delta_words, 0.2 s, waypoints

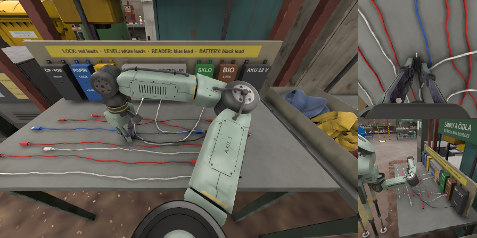R -211 388 328, -6 100 3, 40 0 92, 18. Base. Head 0 42. Camera 408, 0 67 74, 100 0 0

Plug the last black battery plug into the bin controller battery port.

R down 2 tipaway 1 close 18 B500500500
